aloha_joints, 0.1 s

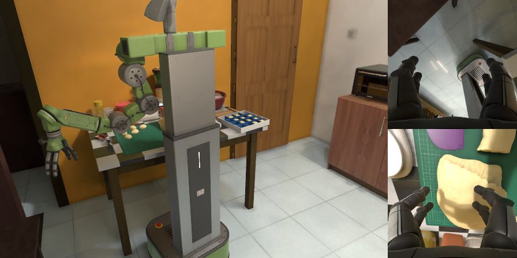R joints 14 -16 51 82 107 162 6, 437 -287 94, -1 -1 -100, 5 100 -1, 85, tips 19 -51 147, 18 50 147, -18 51 147, -18 -50 147. L joints 87 -20 74 62 67 -156 114, 103 588 138, 0 0 -100, 69 -72 0, 126, tips 18 74 147, 18 -74 147, -18 -74 147, -18 74 147. Torso joints 690. Base. Camera -1162 665 754, 77 -50 -39, -56 -83 -4
[1.513, -0.346, 1.286, 1.085, 1.174, -2.730, 1.997, 1.00, 0.018, 0.074, 0.147, 0.018, -0.074, 0.147, -0.018, -0.074, 0.147, -0.018, 0.074, 0.147, 0.242, -0.271, 0.883, 1.436, 1.866, 2.830, 0.108, 0.67, 0.019, -0.051, 0.147, 0.018, 0.050, 0.147, -0.018, 0.051, 0.147, -0.018, -0.050, 0.147, 0.690, 0.000, 0.000, 0.000]

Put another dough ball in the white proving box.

[1.513, -0.345, 1.286, 1.084, 1.174, -2.730, 1.997, 1.00, 0.018, 0.074, 0.147, 0.018, -0.074, 0.147, -0.018, -0.074, 0.147, -0.018, 0.074, 0.147, 0.087, -0.126, 0.765, 1.413, 1.874, 2.833, 0.265, 0.68, 0.019, -0.052, 0.147, 0.018, 0.050, 0.147, -0.018, 0.051, 0.147, -0.018, -0.050, 0.147, 0.690, 0.000, 0.000, 0.000]
